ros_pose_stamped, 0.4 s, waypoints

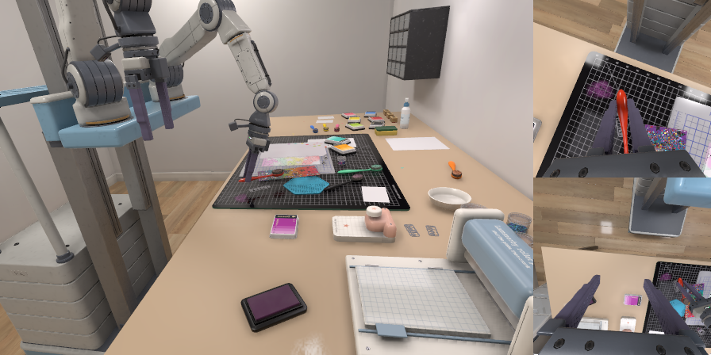R 511 -332 291, 0 0 -100, 0 100 0, 80. L 608 -41 52, -31 -15 -94, -45 89 0, 18. Camera 840 -888 420, -18 90 -39, 98 16 -8
right_pose: {position: {x: 0.5105, y: -0.3321, z: 0.2909}, orientation: {x: 0.000, y: -1.000, z: 0.000, w: 0.000}}
right_gripper: {position: 0.0800}
left_pose: {position: {x: 0.6083, y: -0.0408, z: 0.0523}, orientation: {x: 0.226, y: -0.959, z: 0.039, w: 0.168}}
left_gripper: {position: 0.0185}

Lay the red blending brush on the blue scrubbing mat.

right_pose: {position: {x: 0.5105, y: -0.3321, z: 0.2910}, orientation: {x: 0.000, y: -1.000, z: 0.000, w: 0.000}}
left_pose: {position: {x: 0.6834, y: -0.0241, z: 0.0539}, orientation: {x: 0.123, y: -0.977, z: 0.021, w: 0.172}}
left_gripper: {position: 0.0000}
